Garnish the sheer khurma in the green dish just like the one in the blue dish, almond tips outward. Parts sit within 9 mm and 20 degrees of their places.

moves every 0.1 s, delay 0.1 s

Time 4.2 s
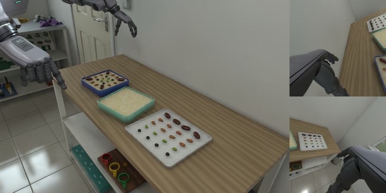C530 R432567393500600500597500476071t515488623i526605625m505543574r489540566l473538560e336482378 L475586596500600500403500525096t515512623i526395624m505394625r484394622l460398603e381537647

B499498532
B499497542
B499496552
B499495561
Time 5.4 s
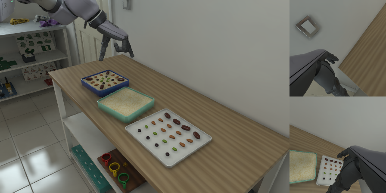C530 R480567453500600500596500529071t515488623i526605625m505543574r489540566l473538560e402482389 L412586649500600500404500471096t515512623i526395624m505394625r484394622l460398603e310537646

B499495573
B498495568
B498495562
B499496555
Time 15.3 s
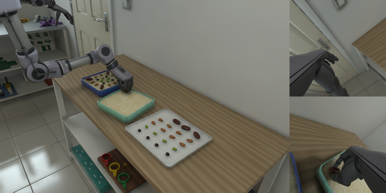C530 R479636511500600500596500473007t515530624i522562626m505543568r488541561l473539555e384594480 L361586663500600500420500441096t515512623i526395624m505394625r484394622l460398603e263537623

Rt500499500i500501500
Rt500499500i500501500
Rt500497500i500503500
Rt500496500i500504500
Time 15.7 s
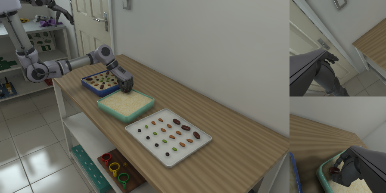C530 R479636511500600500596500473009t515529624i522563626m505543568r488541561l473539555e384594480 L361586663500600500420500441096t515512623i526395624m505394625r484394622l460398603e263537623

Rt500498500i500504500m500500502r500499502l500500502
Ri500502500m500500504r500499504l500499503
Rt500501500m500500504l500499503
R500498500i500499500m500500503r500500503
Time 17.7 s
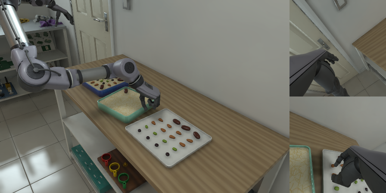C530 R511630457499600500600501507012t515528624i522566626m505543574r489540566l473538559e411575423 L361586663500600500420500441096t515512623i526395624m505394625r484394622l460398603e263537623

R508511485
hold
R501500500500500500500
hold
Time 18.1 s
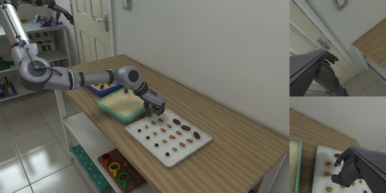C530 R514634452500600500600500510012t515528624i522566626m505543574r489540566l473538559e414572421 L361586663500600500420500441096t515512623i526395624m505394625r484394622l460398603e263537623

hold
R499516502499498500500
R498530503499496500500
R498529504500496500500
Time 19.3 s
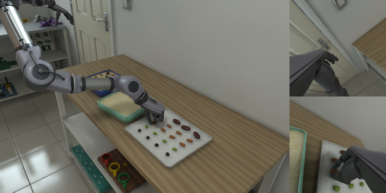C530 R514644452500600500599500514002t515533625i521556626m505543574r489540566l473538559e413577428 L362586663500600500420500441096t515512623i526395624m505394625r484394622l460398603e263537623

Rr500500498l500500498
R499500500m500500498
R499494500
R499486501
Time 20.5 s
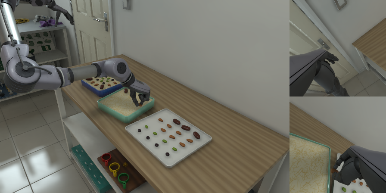C530 R497629468500600500591500542002t515533624i521557626m505543572r489540564l473538557e407570414 L361586663500600500420500441096t515512623i526395624m505394625r484394622l460398603e263537623

R486505513
R495502504
hold
hold
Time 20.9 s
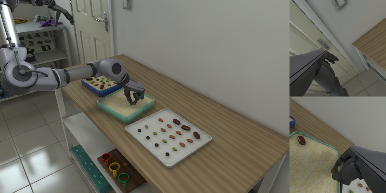C530 R492631473501600500587500549002t515533624i521557626m505543572r489540564l473538557e403573416 L361586663500600500420500441096t515512623i526395624m505394625r484394622l460398603e263537623

R500507500
R500513500501499501500
R500514500
R501510500500500500500t501501500m500500499r500500499
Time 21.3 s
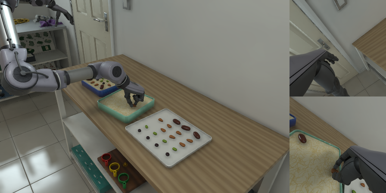C530 R492634473500600500587500550002t515533624i521557626m505543572r489540564l473538557e402575417 L361586663500600500420500441096t515512623i526395624m505394625r484394622l460398603e263537623

R500506500i500499500
R499503500t500499500i500501500m500500501r500500501
R500501499m500500501r500500501
Ri500501500
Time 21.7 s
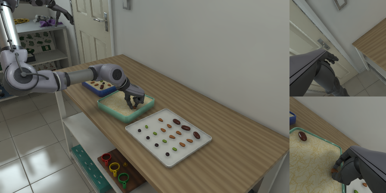C530 R492637473500600500587500549003t515532625i521558626m505543571r489540564l473538557e402576419 L361586663500600500420500441096t515512623i526395624m505394625r484394622l460398603e263537623

Rt500499500i500502500
Rt500496500i501504500
Ri501506500
Ri500503500
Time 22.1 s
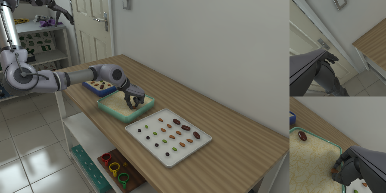C530 R492637473500600500587500549007t515530624i522560626m505543572r489540564l473538557e402576419 L361586663500600500420500441096t515512623i526395624m505394625r484394622l460398603e263537623

hold
Rt500499500
R500498500
R500492500t500501500
R503485499t500499500i500503500m500500501r500500501l500500501
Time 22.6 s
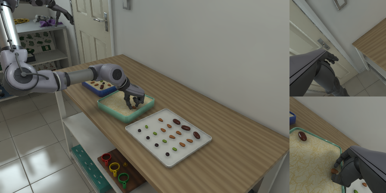C530 R492636473500600500587500549010t515528624i522562626m505543572r489540564l473538557e402576419 L361586663500600500420500441096t515512623i526395624m505394625r484394622l460398603e263537623

R515482493500502500500t500499500m500500502
R528483486500505500500r500500501l500500502
R540488481500506500500r500500501
R544495479500506500500t500501500r500500501
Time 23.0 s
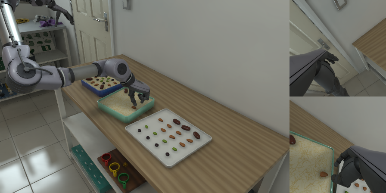C530 R499629469500600500589500545012t515527624i522565626m505543574r489540565l473538559e407572416 L361586663500600500420500441096t515512623i526395624m505394625r484394622l460398603e263537623

R545502479500507500500
R543507479500507499500
R535512483500505499500m500500501
R527515487500504499500
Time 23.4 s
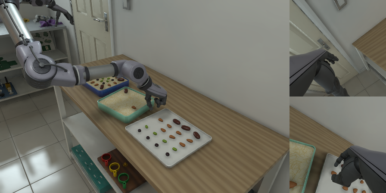C530 R517631460500600501593500537011t515528624i522565626m505543574r489540566l473538559e418571423 L361586663500600500420500441096t515512623i526395624m505394625r484394622l460398603e263537623

R514511494
R504504499499501500500
hold
R500500500
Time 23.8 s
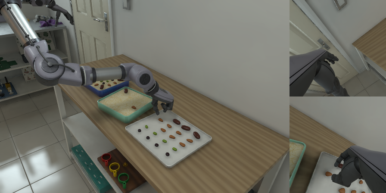C530 R523634457499600500594500535011t515528624i522565626m505543575r489540566l473538559e422572429 L361586663500600500420500441096t515512623i526395624m505394625r484394622l460398603e263537623

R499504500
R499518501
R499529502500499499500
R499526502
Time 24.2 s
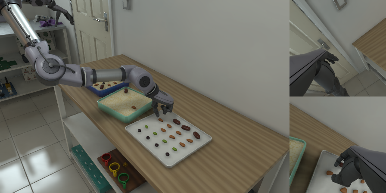C530 R523638457499600500594500535011t515528624i522565626m505543575r489540566l473538559e422573431 L362586663500600500420500441096t515512623i526395624m505394625r484394622l460398603e263537623

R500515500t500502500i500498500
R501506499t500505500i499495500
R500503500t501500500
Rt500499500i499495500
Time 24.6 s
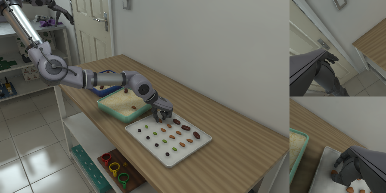C530 R523644458500600500594500535008t515530625i522562626m505543575r489540566l473538559e422575436 L361586663500600500420500441096t515512623i526395624m505394625r484394622l460398603e263537623

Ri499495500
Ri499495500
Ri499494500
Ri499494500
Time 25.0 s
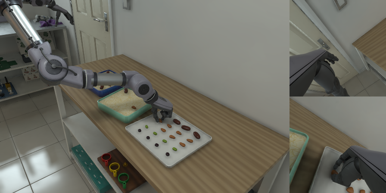C530 R523644458500600500594500535006t515528624i521556626m505543575r489540566l473538559e422576436 L362586663500600500420500441096t515512623i526395624m505394625r484394622l460398603e263537623

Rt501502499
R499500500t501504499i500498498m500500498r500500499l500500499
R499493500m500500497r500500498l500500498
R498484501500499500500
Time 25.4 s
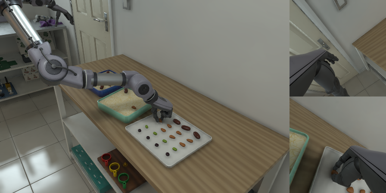C530 R522644458500600500594500535004t515529624i521552626m505543573r489540565l473538559e422576436 L361586663500600500420500441096t515512623i526395624m505394625r484394622l460398603e263537623

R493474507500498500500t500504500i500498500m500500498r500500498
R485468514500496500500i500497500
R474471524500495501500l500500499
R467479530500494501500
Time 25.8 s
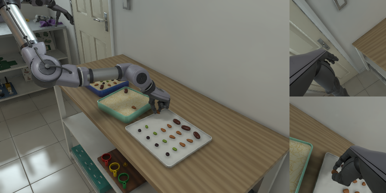C530 R518633462501600500592499539003t514531625i521553626m505543571r489540563l473538557e420574429 L361586663500600500420500441096t515512623i526395624m505394625r484394622l460398603e263537623

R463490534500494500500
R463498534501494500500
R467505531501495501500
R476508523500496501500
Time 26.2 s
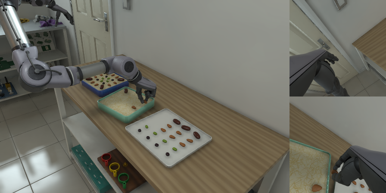C530 R503629476501600500589499546002t514530625i521553626m505543571r489540563l473538557e411576425 L361586663500600500420500441096t515512623i526395624m505394625r484394622l460398603e263537623

R487506513
hold
hold
hold
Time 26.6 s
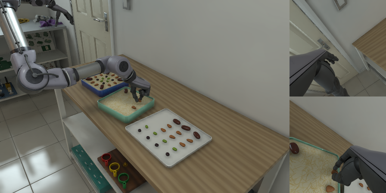C530 R499631480500600500587500549002t514530625i521553626m505543571r489540563l473538557e406580428 L361586663500600500420500441096t515512623i526395624m505394625r484394622l460398603e263537623

R501506502501500500500
R503512503
R502514503
R501510502t501502499i500498499
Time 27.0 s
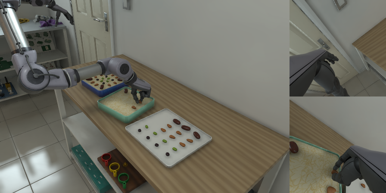C530 R499634481500600501587500549002t514530625i521553626m505543571r489540563l473538557e406581430 L361586663500600500420500441096t515512623i526395624m505394625r484394622l460398603e263537623

R500506500t500501500i500499500
R500503500t500499500i500501500
hold
Rt500499500i500501500
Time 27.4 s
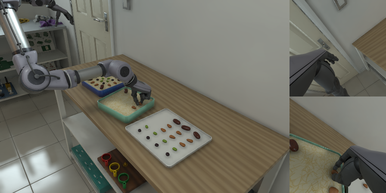C530 R499637481500600500587500549004t514529625i521553626m505543571r489540563l473538557e406582432 L361586663500600500420500441096t515512623i526395624m505394625r484394622l460398603e263537623

Rt500499500i500502500
Rt500497500i500503500
Rt501495500i501508500m500500501r500500501l500500501
Rt501497500i501509500m500500502r500500502l500500502
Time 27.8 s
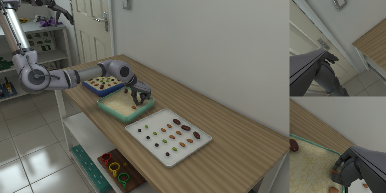C530 R499637481500600500587500549007t514527625i521556626m505543571r489540563l473538557e406582432 L361586663500600500420500441096t515512623i526395624m505394625r484394622l460398603e263537623

Rt501500500m500500503r500500502l500500502
Rt500503500i500503500r500500502
Rt500503500l500500501
Rt500503500
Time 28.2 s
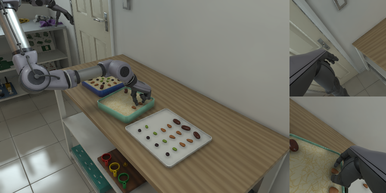C530 R499637481500600500587500549012t515527625i522564626m505543574r489540565l473538559e406582432 L361586663500600500420500441096t515512623i526395624m505394625r484394622l460398603e263537623

R500496500
R500489500
R505484492t500499500i500501500
R513482478500502500500
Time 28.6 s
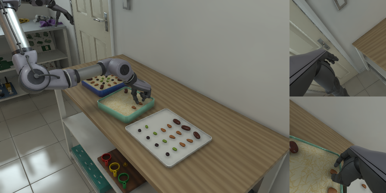C530 R499634481500600501587499549010t515529625i522564626m505543574r489540566l473538559e406582431 L361586663500600500420500441096t515512623i526395624m505394625r484394622l460398603e263537623

R521485465500504500500
R526490457500505500500
R529495453500505500500
R529498452500505500500
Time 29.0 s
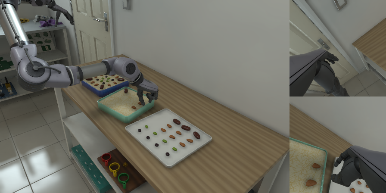C530 R508628466500600500590500544011t515528625i522565626m505543574r489540566l473538559e413573421 L361586663500600500420500441096t515512623i526395624m505394625r484394622l460398603e263537623

R528502453500505500500
R528506454500505500500
R526510458500505500500
R520514467499504500500
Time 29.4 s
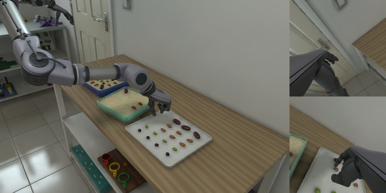C530 R520630446500600501593500537011t515528625i522565626m505543574r489540566l473538559e420564416 L361586663500600500420500441096t515512623i526395624m505394625r484394622l460398603e263537623

R512514479
R505509491499501499500
R502502498
hold
